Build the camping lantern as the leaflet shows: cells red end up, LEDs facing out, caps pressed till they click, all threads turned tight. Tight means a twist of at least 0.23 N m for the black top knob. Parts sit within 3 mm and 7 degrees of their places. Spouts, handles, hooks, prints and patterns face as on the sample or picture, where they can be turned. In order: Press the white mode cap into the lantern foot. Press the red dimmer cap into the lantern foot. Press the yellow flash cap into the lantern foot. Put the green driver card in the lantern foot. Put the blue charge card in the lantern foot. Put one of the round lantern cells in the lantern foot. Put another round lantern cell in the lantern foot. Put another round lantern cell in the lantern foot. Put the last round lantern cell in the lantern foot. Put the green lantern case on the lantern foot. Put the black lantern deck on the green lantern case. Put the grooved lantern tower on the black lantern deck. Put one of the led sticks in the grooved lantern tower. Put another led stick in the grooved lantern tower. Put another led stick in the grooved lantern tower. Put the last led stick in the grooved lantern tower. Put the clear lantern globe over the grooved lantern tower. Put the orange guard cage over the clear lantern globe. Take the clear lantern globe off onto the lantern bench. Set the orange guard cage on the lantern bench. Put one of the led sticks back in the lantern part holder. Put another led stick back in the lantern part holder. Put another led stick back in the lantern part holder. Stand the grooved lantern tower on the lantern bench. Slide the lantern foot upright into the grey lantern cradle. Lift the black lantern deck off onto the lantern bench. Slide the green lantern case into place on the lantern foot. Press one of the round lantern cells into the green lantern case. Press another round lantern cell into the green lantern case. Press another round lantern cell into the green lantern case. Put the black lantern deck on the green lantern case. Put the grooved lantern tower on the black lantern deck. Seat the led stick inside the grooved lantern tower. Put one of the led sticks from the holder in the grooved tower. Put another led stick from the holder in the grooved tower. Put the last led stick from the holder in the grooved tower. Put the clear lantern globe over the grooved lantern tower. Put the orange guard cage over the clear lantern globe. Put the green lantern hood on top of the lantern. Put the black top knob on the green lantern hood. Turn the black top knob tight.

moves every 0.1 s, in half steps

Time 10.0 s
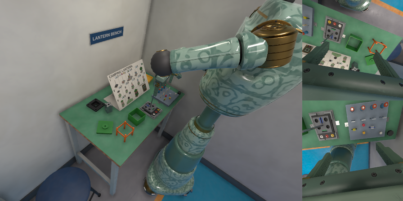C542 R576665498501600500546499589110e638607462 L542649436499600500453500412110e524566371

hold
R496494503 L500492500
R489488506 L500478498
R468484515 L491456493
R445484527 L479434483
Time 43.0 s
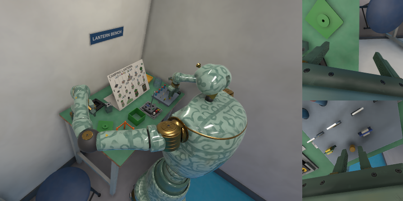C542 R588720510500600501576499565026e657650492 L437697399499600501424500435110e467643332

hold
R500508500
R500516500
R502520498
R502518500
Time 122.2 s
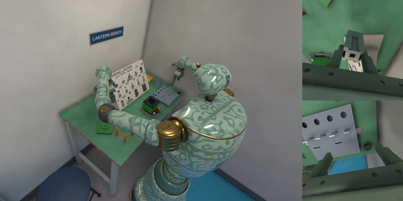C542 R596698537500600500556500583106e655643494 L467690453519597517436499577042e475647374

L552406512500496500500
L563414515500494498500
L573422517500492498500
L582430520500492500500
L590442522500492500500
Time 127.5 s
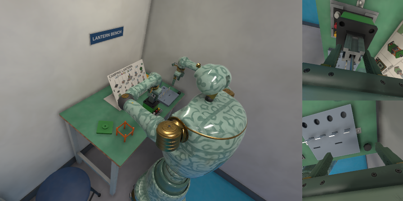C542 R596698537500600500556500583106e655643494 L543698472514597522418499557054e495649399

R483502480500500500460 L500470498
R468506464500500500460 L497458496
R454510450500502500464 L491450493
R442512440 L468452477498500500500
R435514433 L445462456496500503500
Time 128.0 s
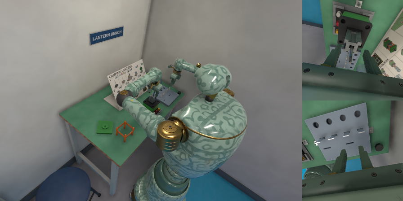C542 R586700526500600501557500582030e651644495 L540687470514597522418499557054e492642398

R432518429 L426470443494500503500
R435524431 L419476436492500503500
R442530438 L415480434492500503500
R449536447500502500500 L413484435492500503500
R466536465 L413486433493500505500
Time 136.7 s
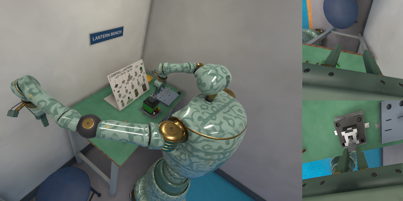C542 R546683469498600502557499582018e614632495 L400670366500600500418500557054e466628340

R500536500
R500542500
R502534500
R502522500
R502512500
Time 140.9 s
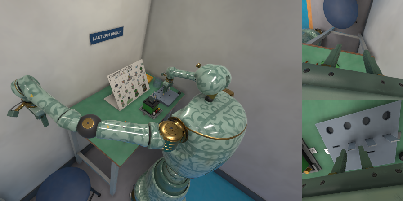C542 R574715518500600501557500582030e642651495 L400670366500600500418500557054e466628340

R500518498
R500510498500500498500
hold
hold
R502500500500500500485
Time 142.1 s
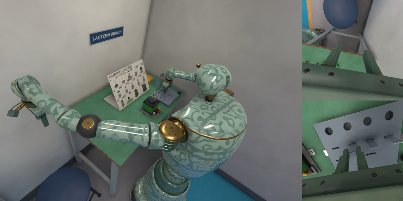C542 R574718518500600501557499582018e642652494 L400670366500600500418500557054e466628340

R502486500
R502468500
R500442498
R497418496500502498500
R492404489500510498500
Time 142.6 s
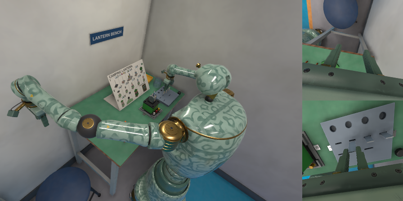C542 R574709518500600501557499582018e643647496 L400670366500600500418500557054e466628340

R485400480500520500500
R473404470500530500500
R463410459500540498500
R452424449500550498500
R442436440500558500500
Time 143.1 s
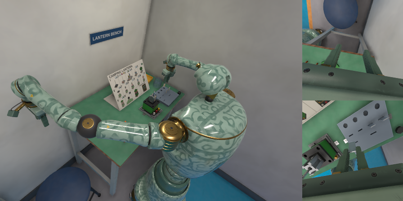C542 R565681508500600501581499559018e636632498 L400670366500600500418500557054e466628340

R438450437500564500500
R433462435498568502500e436460492
R429474436498570502500e429466487
R428484438500568502500e429468483
R424494441500568502500e424472477
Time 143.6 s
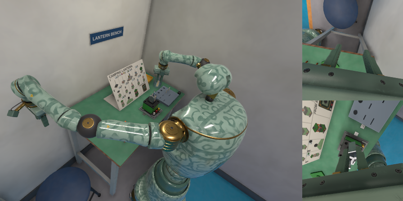C542 R548672493500600501600500507018e618621495 L400670366500600500418500557054e466628340

R426500443500568502500e425476473
R442504438500562502500
R466510436500554502500
R502512435500540502500e488474490
R531512437500528500500e509442491
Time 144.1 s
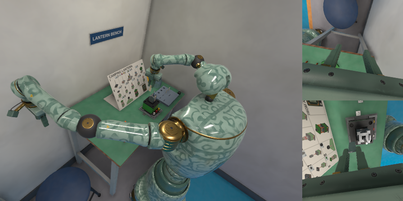C542 R533674476500600501588501452018e604614489 L400670366500600500418500557054e466628340

R535514454498516500500e512434486
R526516474498508500500e506458489
R515516490e501482494
R504510497e499490496
R502502500e495496497
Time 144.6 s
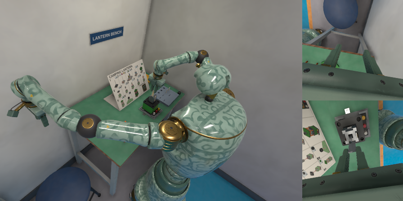C542 R538678467499600500582501443018e606604487 L399670367500600500418500557054e466628340

R502500500e500500500
hold
hold
hold
R502504498
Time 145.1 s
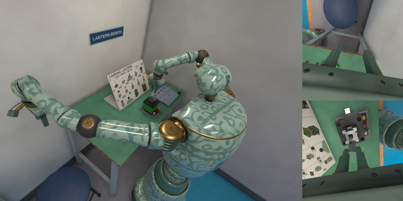C542 R538678468499600500582501443018e606604487 L400670366500600500418500557054e466628340

R500510498
R500512500500500498500
R500512500
hold
hold
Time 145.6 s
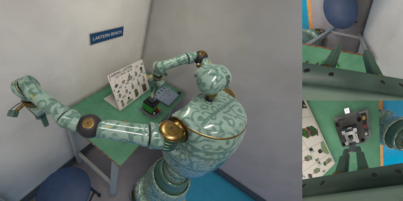C542 R538681467500600500582500443018e605605487 L400670366500600500418500557054e466628340

hold
R502512500
R502526500498500502500
R500538498
R500540498
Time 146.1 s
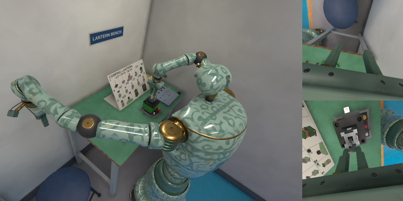C542 R538685467499600500582500443018e604609488 L400670366500600500418500557054e466628340

R500534498
R502522500
R502510500
hold
hold
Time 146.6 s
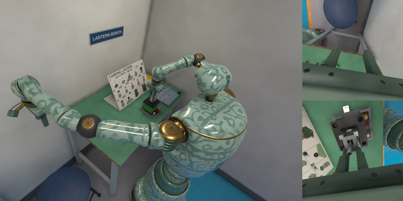C542 R538691467499600500582501443018e604612488 L400670366500600500418500557054e466628340

hold
R502504500500500500510
R502502500500500500508
hold
hold
hold
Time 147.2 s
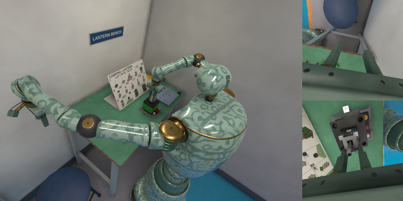C542 R538692467499600500582500443026e604612488 L400670366500600500418500557054e466628340

hold
R500486500
R500470500
R502452500
R505442505500496500504
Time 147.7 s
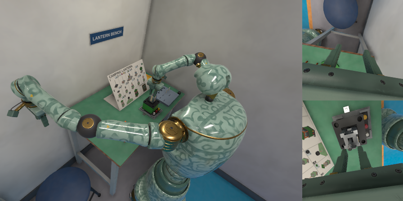C542 R538686467499600500582501443026e605608488 L400670366500600500418500557054e466628340

R516444524500482500500
R531454544500466500500
R546466564500452500500
R557474580500442500500
R562486586500436500500
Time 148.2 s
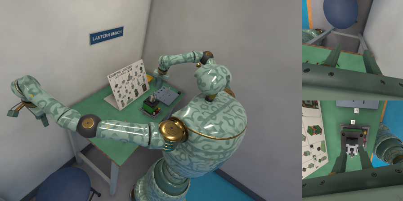C542 R548674481499600500597501475030e619607492 L400670366500600500418500557054e466628340

R562496588502434500500
R560504590502434500500
R560512588502434498500
R560522586502434498500
R558532584500436500500
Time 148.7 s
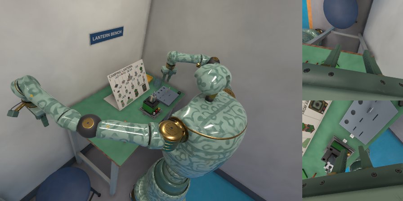C542 R565676505500600501593500536030e637617496 L400670366500600500418500557054e466628340

R555544581500440500500
R552556575502444500500
R544570564502450500500
R537582553500458500500
R526592538500470500500
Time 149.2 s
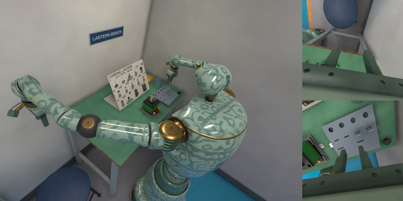C542 R577691523500600500568500573030e645631497 L400670366500600500418500557054e466628340

R516594526502480502500
R508580513502490502500
R503560504
R498536498
R498516498
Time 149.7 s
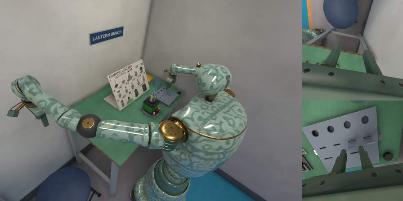C542 R581712528500600501558499582030e644640496 L400670366500600500418500557054e466628340

hold
R500500500
hold
R500500498
R500500498500498500500
R502508500500498502500
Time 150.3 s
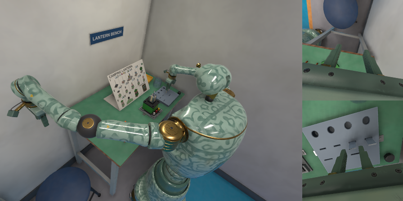C542 R581713528500600501557499582030e644641496 L400670366500600500418500557054e466628340

R502516500
R502520498502498502500
R500518498502496502500
R502510500
R502504498500500502500
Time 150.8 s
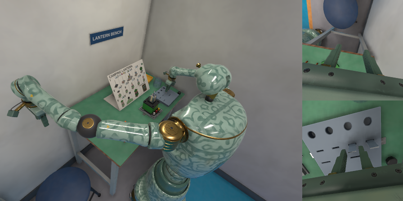C542 R581718528498600502556499583030e644643496 L400670366500600500418500557054e466628340

hold
R500498500500500500485
R500498500
hold
hold
hold
R500500500500500500496
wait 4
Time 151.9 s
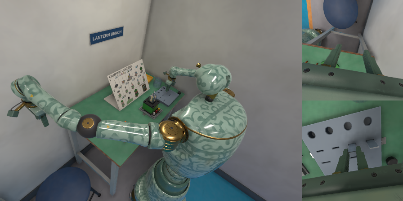C542 R581718528498600502556499583018e645643496 L400670366500600500418500557054e466628340

R502486500
R502468498
R500438498
R497416494500496500500
R492402487500488500500
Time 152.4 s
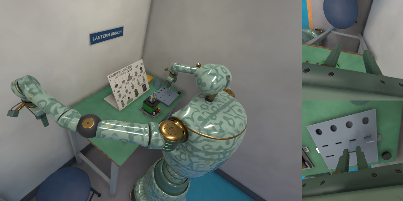C542 R581706527498600502555499584018e647638496 L400670366500600500418500557054e466628340

R484398476500480500500
R476402463500468498500
R468410450500458498500e482456503
R458422438500446498500
R453436428500438498500
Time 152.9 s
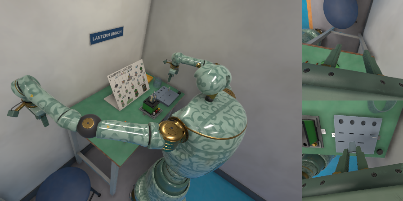C542 R573681516498600502525498597018e644627497 L400670366500600500418500557054e466628340

R448452423498432498500
R447466421498432498500
R447476421500432500500
R447484421500430500500
R447494421500430498500
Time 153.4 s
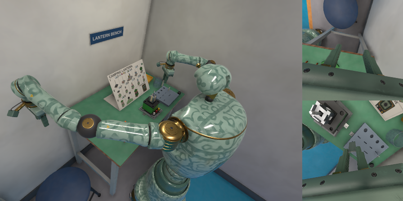C542 R559672497498600501467498594018e631623497 L400670366500600500418500557054e466628340

R447502421500432500500
R451510429500438500500
R458516440500448500500
R471520458498464500500
R484522474498478500500
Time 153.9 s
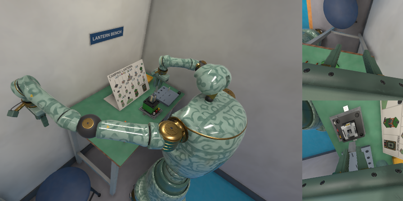C542 R546675478499600500420499560018e616627495 L400670366500600500418500557054e466628340

R494518489
R499512496500498502500
R502506500
hold
hold
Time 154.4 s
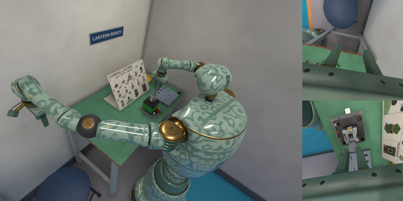C542 R545678477499600500417499556018e615630495 L400670366500600500418500557054e466628340

hold
R502504500502500498500
R502510498
R500512498502500500500
R500512498
hold
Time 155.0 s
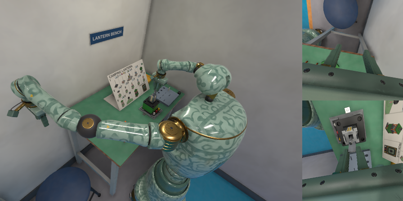C542 R545681476500600501417499556018e615631495 L400670366500600500418500557054e466628340

R502502500
hold
hold
R500498500
hold
hold
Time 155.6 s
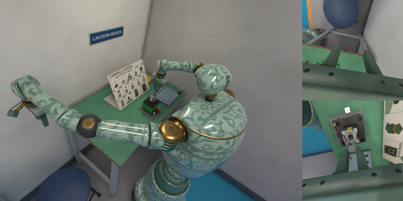C542 R545681476499600501417499556018e615631495 L400670366500600500418500557054e466628340

R502512500
R502526500
R502538500
R500540500
R500534500
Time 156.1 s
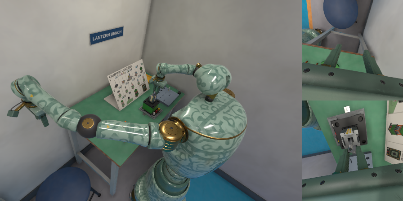C542 R545689477500600501417499556018e615636495 L400670366500600500418500557054e466628340

R500522498
R502510498
R502504500
hold
hold
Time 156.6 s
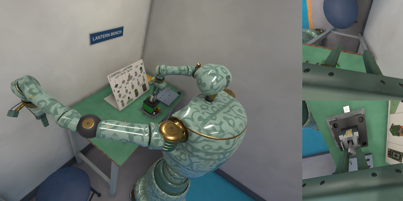C542 R545691477499600501417499556018e615638494 L400670366500600500418500557054e466628340

hold
hold
hold
R502504500500500500510
R502504500500500500508
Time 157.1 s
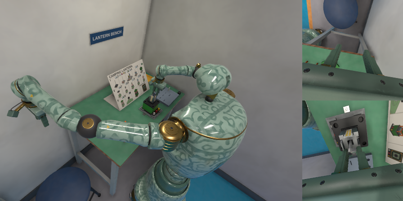C542 R545692477499600501417499556028e615638494 L400670366500600500418500557054e466628340

hold
hold
hold
hold
hold
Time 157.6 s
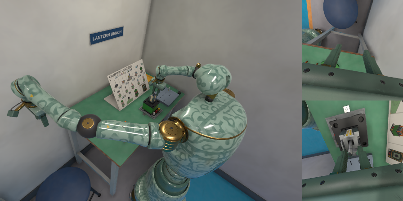C542 R545692477499600501417499556026e615639494 L400670366500600500418500557054e466628340

hold
R500486500
R502472502
R507468509500508500500
R515474520500516500504
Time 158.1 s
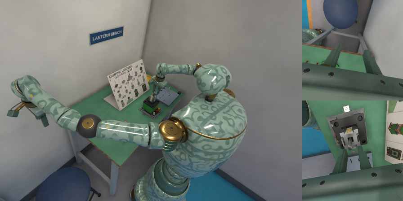C542 R545687477499600501419499558026e616635495 L400670366500600500418500557054e466628340

R529480542500530500500
R544484562500546500500
R554488577500558500500
R559494584500562500500
R560498588500564500500
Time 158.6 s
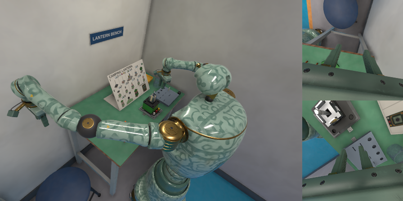C542 R556684492499600501446499584030e630631497 L400670366500600500418500557054e466628340

R562502590500566500500
R562510590500566500500
R560516588500566500500
R560524586500564500500
R559530584500562500500
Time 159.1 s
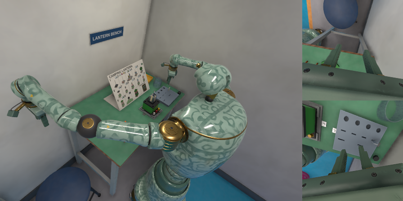C542 R573686517499600501506500600030e644631497 L400670366500600500418500557054e466628340

R555542581502560500500
R550556573502554500500
R539572559500544500500
R529580544500532500500
R516572524502518500500
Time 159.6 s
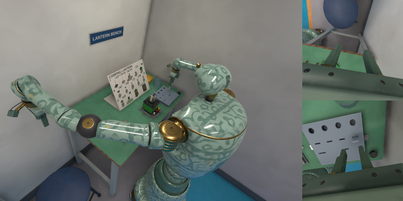C542 R587704537500600500555500584030e646638497 L400670366500600500418500557054e466628340

R505556509
R500536502
R500518498
R500506498
hold
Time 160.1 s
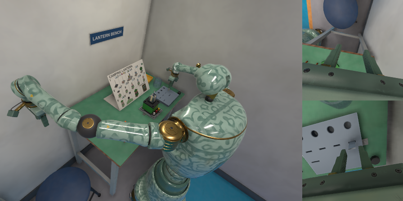C542 R588713538500600501557499582030e645642496 L400670366500600500418500557054e466628340

hold
R500508498500500502500
R500516498503500504500
R502520500
R502518500503500504500
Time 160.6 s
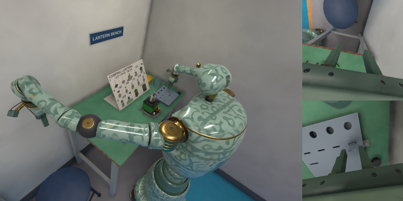C542 R588716538499600502557499582030e646643496 L400670366500600500418500557054e466628340

R500510498
hold
hold
R502498500500500500485
hold
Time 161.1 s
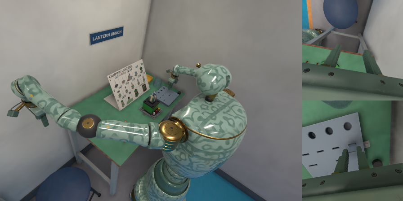C542 R588718538497600503557499582019e646644496 L400670366500600500418500557054e466628340

hold
hold
hold
R500500498500500500496
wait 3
R502486500
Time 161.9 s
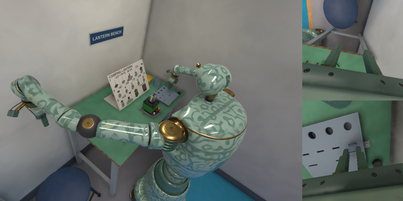C542 R588717538498600503557499582018e646644496 L400670366500600500418500557054e466628340

R500466500
R500438498500496500500
R497416492500490498500
R489402483500478498500
R480400473498464500500
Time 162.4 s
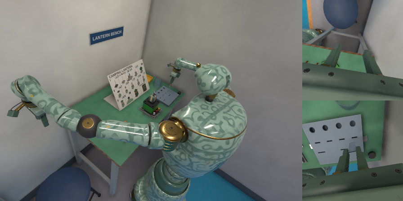C542 R586697536497600503547499588018e649637496 L400670366500600500418500557054e466628340

R470410462498446500500
R465424455500434498500
R462438449500430498500
R462452449498430498500
R462464451498432498500
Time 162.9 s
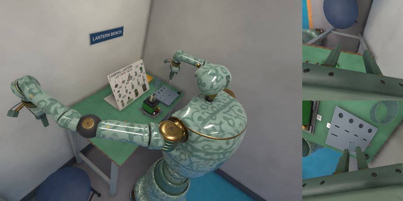C542 R576680523498600500487499599018e646631497 L400670366500600500418500557054e466628340

R462468451500430500500
R462474449500430500500
R462478449500432500500
R462482449500430500500
R462486451498430500500
